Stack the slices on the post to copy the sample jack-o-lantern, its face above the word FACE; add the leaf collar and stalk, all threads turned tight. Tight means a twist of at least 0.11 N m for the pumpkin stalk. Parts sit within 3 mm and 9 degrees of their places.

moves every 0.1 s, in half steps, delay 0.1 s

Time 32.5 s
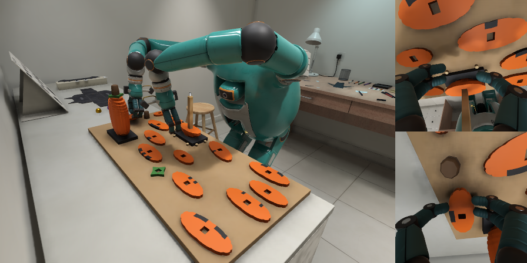C527 R428590467487599492551500414038t500471630i512525630m488528631e427528546 L475587419515599509448500586051t500535632i512467632m488467633e532512383

R545444466500532500500 L482500463499420502500
R564438452500546500500e499472427 L484500464499418502500
R576436445500558500500 L483502466499418502500
R581434439501568498500 L482502463499420502500
R581434439501574498500 L482500463497420501500e513488495
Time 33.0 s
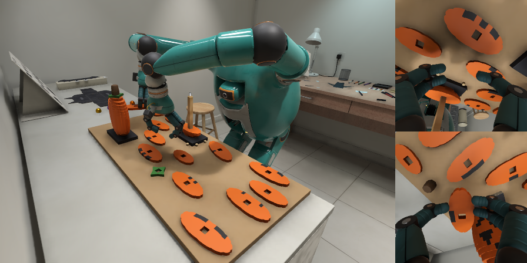C527 R446574455485599499507500400038t500471630i512525630m488528631e428521525 L470587410504599515403500526051t500535632i512467632m488467633e537512380

R581434440500576500500 L480500462497418501500e510486498
R580436442500574500500 L480502462499420502500e507488499
R574442446500568500500e548440416 L481508460499426502500e503494499
R567446450500560500500e550436431 L481510465498432499500e501498503
R561450453498550499500e547452440 L486514474498442499500e497498503
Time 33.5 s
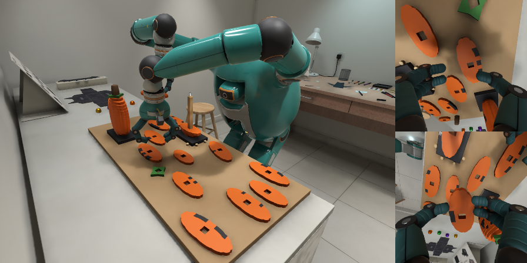C527 R466557440487599508446500416038t500471630i512525630m488528631e439507500 L464589399494599512410500456051t500535632i512467632m488467633e538509380

R557460458498542499500e545460450 L489520482500456500500
R550472464500532500500e545458459 L494524489500472500500
R544484467500526500500e540468466 L498524495500486500500
R537494473498518499500 L498512499
R530502479498510499500 L500506500
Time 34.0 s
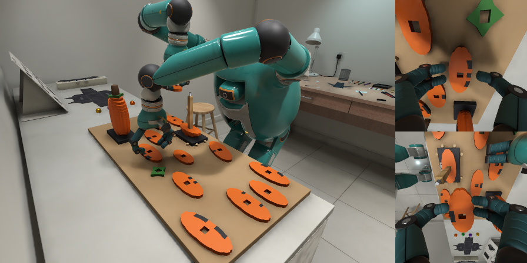C527 R480550430490599511424500435038t500471630i512525630m488528631e450499489 L462594397492599511423500436051t500535632i512467632m488467633e537511380

R520506485
R513506491
R504504495500500500500
R501502498
hold
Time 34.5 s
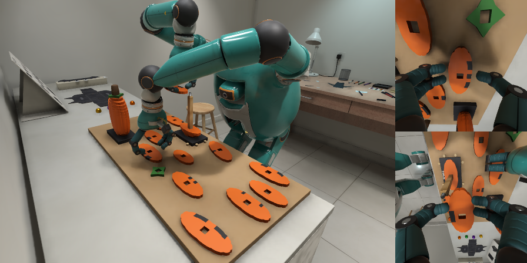C527 R483551428491599511423500437038t500471630i512525630m488528631e452499486 L462594397492599511423500436051t500535632i512467632m488467633e537511380

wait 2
R509500500
R519500498500502500500
R533498495
R543498493
R545498494500502500500
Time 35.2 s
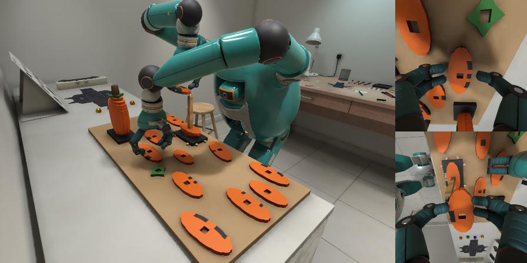C527 R487551427491599512422500437038t500471630i512525630m488528631e453499484 L462594397492599511423500436051t500535632i512467632m488467633e537511380

R537500495
R526500497
R516502499
R507506499
R503514499
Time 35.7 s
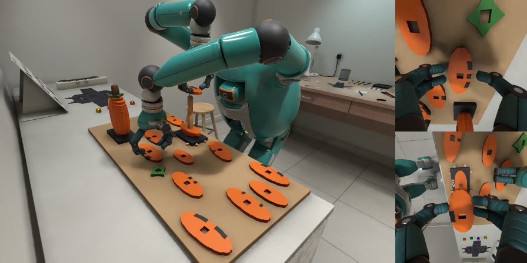C527 R495551426491599512421500438038t500471630i512525630m488528631e458498480 L462594397492599511423500436051t500535632i512467632m488467633e537511380

R500520500
R500522500t500512494i500492498
R500520500
R500518500
R500522500
